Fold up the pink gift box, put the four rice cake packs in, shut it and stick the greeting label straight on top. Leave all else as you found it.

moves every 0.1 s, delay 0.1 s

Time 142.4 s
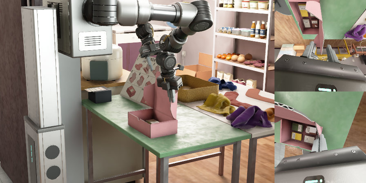C514 R542637734518595527580502441002e562533677 L527608780528584453592489536044e456530843

L503500498496494504500
L500500500
hold
hold
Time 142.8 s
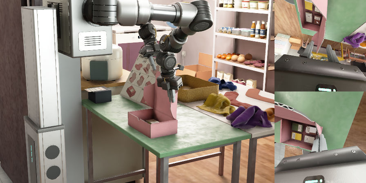C514 R542637734518595527580502441002e562533677 L529608779527582449588501548044e457532842

L502506496499500500497
L505512492499500501490
L507519488499500503500
L509522486499500503496
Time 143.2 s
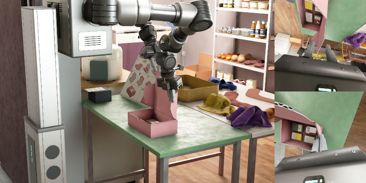C514 R542637734518595527580502440002e562533677 L530610777526582449588502548034e459534841

L508522486499500502500
L506516490499500502500
L502508495
hold
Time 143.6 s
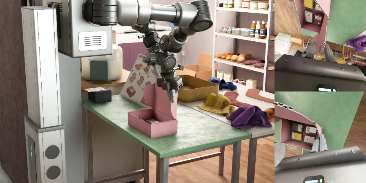C514 R542637734518595527580502441002e562533677 L533619772523582447588506548030e465540836

hold
L500500500500500500470
hold
hold
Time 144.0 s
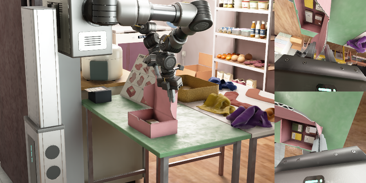C514 R542637734518595527580502440002e562533677 L533619772523582447588506548030e465540836

hold
hold
hold
hold
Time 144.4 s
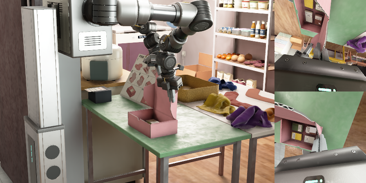C514 R542637734518595527580502441002e562533677 L533619772523582447588506548002e465540836

hold
L498501499504500492500e492499506
L496501498509500483500
L493502496514500474500
L492503495517500468500
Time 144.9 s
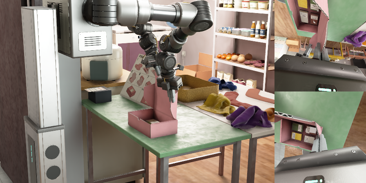C514 R542637734518594527580502441002e562533677 L532619771541581457586481547002e460541840

L493504495517500467500
L494504495516500468500e467543505
L495505495515500471500e465551499
L496505496514500473500e463559491
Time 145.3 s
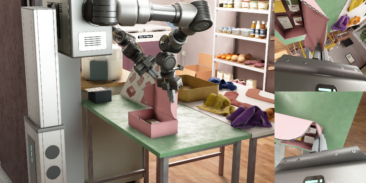C514 R542637734518594527580501440002e562533677 L529620769571565473570439538002e450553842

L497506496513500474500e464563483
L497506497514500473500e469562475
L498508497516500469500
L498510498518500466500
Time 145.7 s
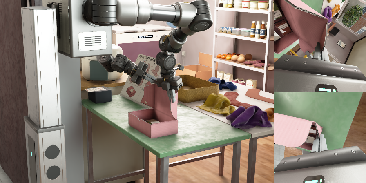C514 R542637734518595526580501440002e562533677 L527623769593533485535408519002e433583833

L499510499520499464500
L500510500519499465500e497539459
L501508500516499471500
L501506500512498480500
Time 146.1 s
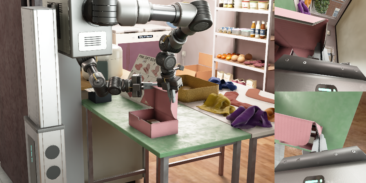C514 R543638734518595526580501440002e562533677 L527627768598487487486401493002e429600817

L500501500502499497500
L500496500493499514500
L501493500485499527500e499474532
L501491500482499533500e504467536
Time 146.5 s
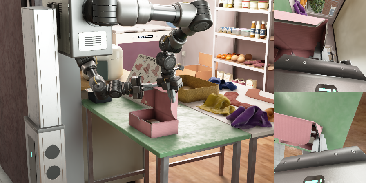C514 R543638734518595526580501440002e562533677 L527626768599501488501400500002e429596821

L502491500481500534500e511460536
L503492499482500532500e518453535
L503494500484500527500
L503495500488500522500
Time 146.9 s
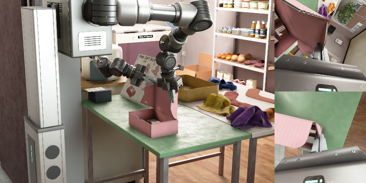C514 R542637734518595526580501440002e562533677 L527623769591539484542412523002e433582833

L502498501493500512500
hold
hold
hold
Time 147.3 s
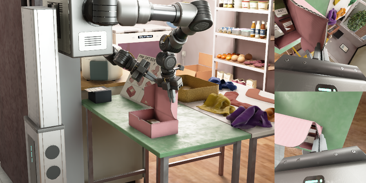C514 R542638734518595526580501440002e562533677 L528622769584551481554421529002e438570839

R499499501501499500530 L501501500499500500530
hold
hold
hold
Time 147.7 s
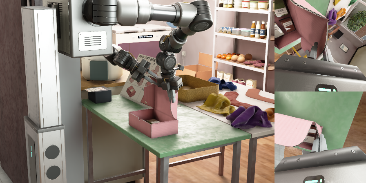C514 R542637734518595527580502441009e562533677 L528622769584551481554422530026e439570839

L499499499
hold
R499496498 L496497500
R497490496 L490493501499500501500
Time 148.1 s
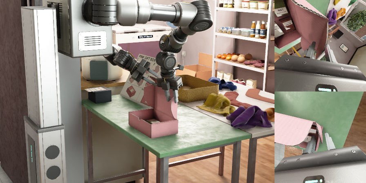C514 R542637734518595527581502441032e562533677 L528622769584551480554422530032e438570839

R495481494 L482488503499500503506
R493474492 L476483506498500504500
R495472491501502501506 L478482508499501505514
R499475491502505503500 L485486511501502508500
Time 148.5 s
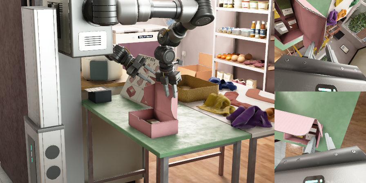C514 R540629731518594528581502441032e562528675 L520616771582554479558425532045e434566843

R504480491505512507515 L494490512505506512515e521445514
R507483491509521513500 L499492514510510517500e540427508
R509489494511526517514 L502494517514514520513
R509494500512526518500 L503494519516516520500
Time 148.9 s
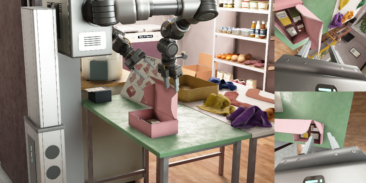C514 R542620728512594533564518426054e565523665 L517612776568569477573434518068e440546848

R509501507511524517514 L502499519515518516504
R510505514510523517500 L501506518512520509500
R509507518509522516504e500518485 L502517517510522503500
R505510519507520514500 L504528516510523499500
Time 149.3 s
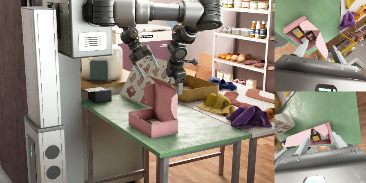C514 R546621732502589546523544413078e567531649 L518614784547585476583448480077e451528846

R501512517505517511500 L504532512509521498503
R499511514504514508500 L503529508507517498500
R499507509503509504500 L502518505504511498500
L501508502
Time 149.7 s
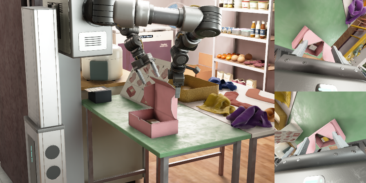C514 R547626738501586551499551414078e566538650 L520626788543586473574449455080e451534845

hold
hold
R500500500
hold
hold
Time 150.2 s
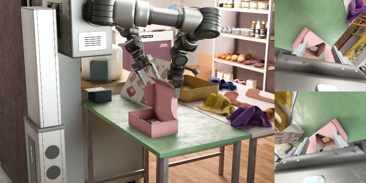C514 R546626738501586551499551414078e566538650 L519626788543586473573449455080e451535845

Le502497499
L500499499
hold
hold
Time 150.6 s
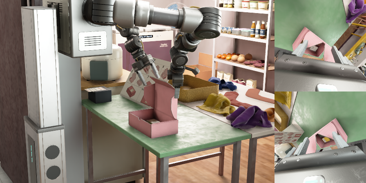C514 R547626738501586551499551414078e566538650 L520626788544586473573449455080e452534845

hold
R499501502 L501501498500501500500
R497501504 L503502494
R496502506501499500500 L504503491500501499500
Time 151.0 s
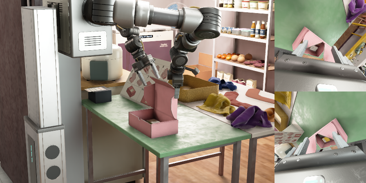C514 R546626739501586551499551414078e566538651 L520626787543586473573449454080e453534845

R495503507 L504503490500501499500
R495502507 L503502492
R494501507 L503501493
R494501506 L502501494
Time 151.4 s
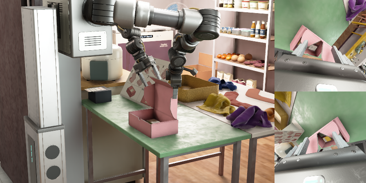C514 R544627742501585552500552415078e566540654 L522627783544586472572448454080e455536843

R494501506 L502500494
R495500507 L503500493
R496500508 L504500492
R496500507 L504501493
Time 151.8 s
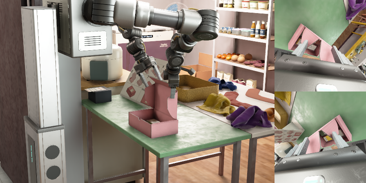C514 R542627744501586552500552414078e565540656 L523627781544586472572448454080e457536842

R497500506 L503501494
hold
hold
hold
